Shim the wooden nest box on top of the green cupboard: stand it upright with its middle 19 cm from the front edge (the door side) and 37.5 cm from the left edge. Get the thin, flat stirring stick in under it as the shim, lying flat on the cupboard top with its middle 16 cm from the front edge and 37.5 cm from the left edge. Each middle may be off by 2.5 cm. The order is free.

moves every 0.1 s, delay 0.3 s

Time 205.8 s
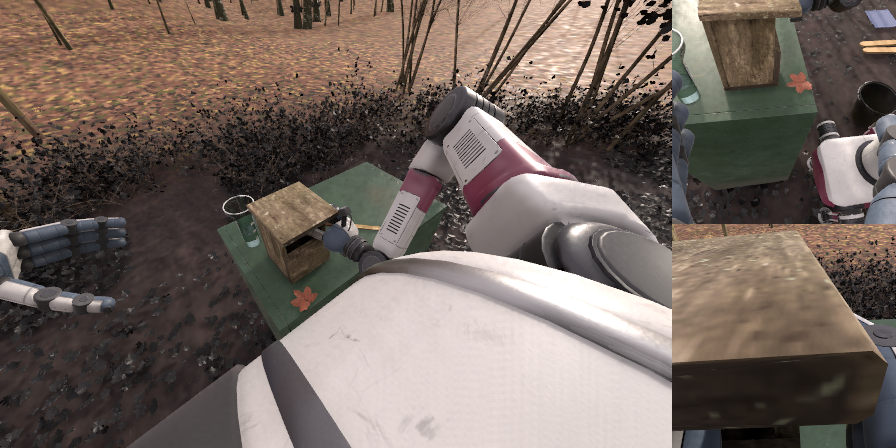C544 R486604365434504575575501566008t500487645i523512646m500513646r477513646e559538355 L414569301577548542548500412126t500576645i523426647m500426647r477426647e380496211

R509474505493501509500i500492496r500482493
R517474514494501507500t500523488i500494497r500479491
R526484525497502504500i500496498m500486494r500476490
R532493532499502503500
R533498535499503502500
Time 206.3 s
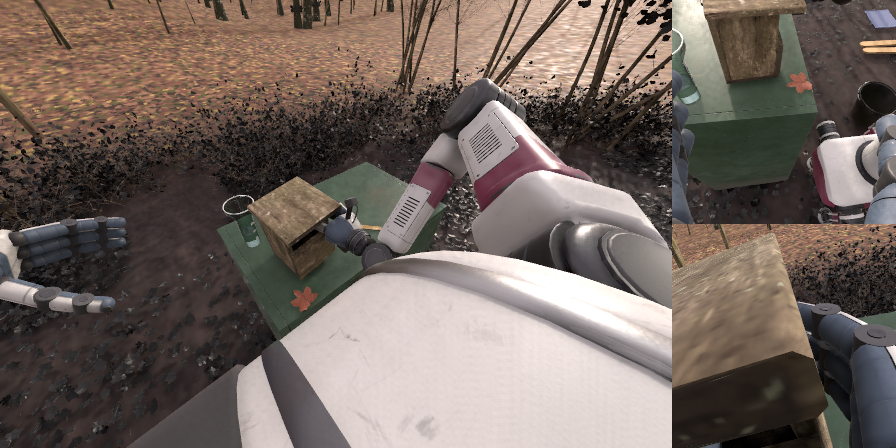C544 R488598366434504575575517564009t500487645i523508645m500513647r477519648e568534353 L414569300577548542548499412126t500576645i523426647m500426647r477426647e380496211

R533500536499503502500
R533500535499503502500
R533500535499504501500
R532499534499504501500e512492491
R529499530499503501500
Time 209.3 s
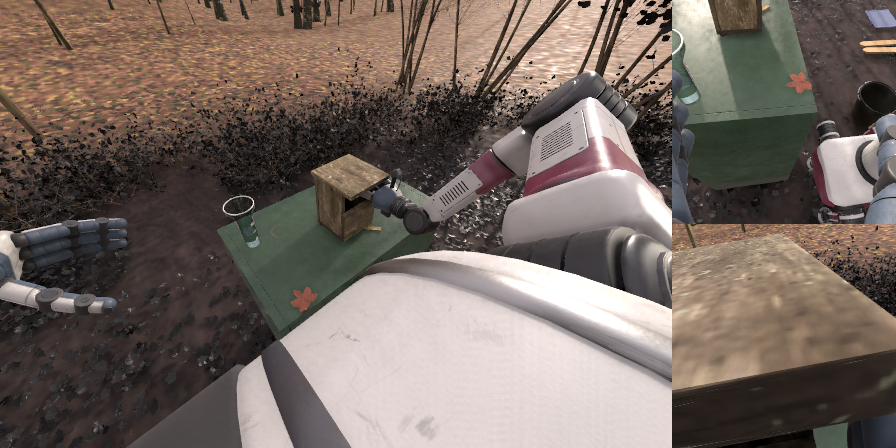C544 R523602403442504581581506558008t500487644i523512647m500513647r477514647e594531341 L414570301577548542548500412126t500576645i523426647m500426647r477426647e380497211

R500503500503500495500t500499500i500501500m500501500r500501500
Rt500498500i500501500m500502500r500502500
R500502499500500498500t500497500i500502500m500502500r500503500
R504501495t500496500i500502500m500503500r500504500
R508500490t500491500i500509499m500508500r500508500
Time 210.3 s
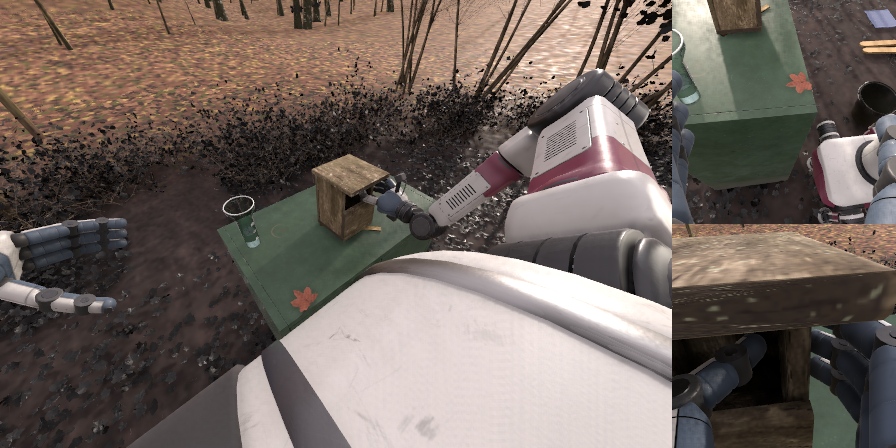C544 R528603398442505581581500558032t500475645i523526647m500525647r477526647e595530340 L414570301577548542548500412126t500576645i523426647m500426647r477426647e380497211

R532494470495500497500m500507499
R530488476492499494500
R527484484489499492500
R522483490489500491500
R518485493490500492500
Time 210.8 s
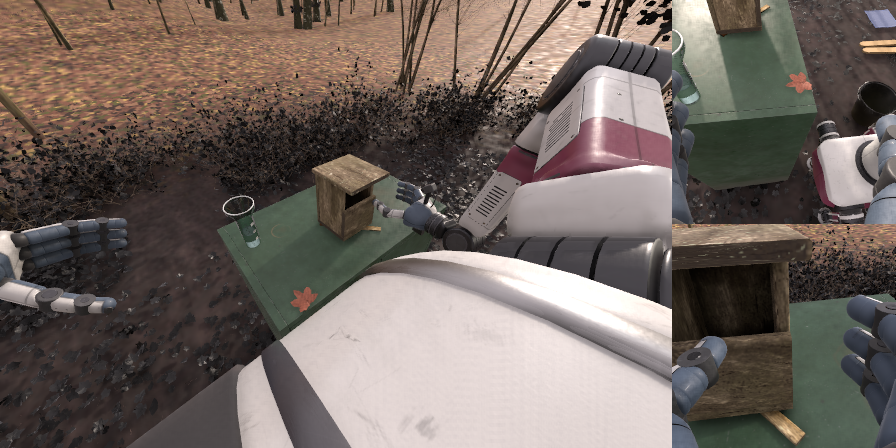C544 R543602382442511581581500558083t500449645i523550647m500550647r477550647e592519340 L414570301577548542548500412126t500576645i523426647m500426647r477426647e380497211

R514489496492500494500
R509493498495500496500
R505497499
R502499500499500500500
hold
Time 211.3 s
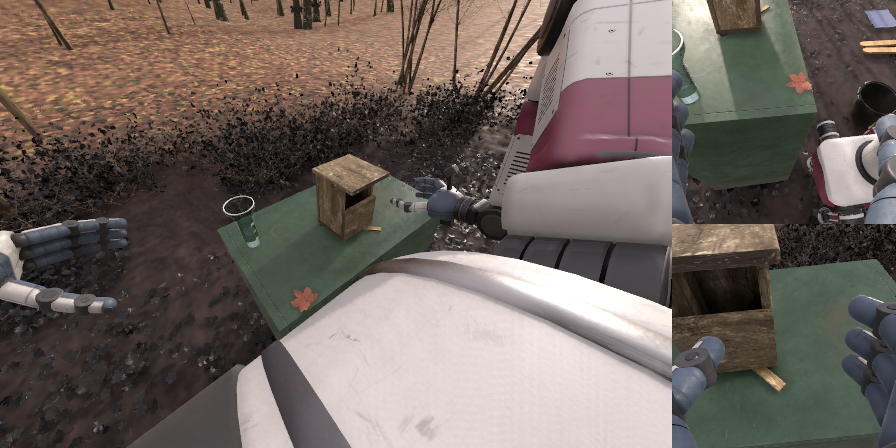C544 R554595377444533576581500559085t500448645i523550647m500550646r477550647e577498339 L414570301577548542548500412126t500576645i523426647m500426647r477426647e380497211

hold
hold
hold
hold
hold
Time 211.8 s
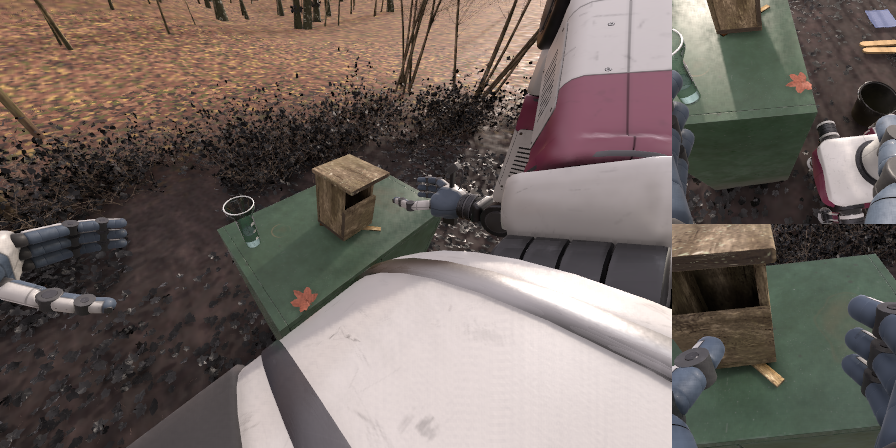C544 R554594377444534576581500559085t500448645i523550647m500550646r477550647e575496338 L414570301577548542548500412126t500576645i523426647m500426647r477426647e380497211

hold
hold
hold
hold
hold
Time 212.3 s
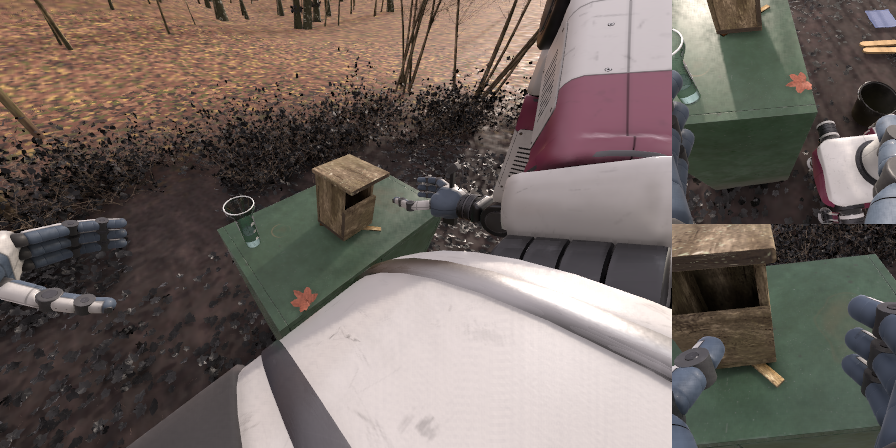C544 R554594377444534576581500559085t500448645i523550647m500550646r477550647e575496338 L414570301577548542548500412126t500576645i523426647m500426647r477426647e380497211

done
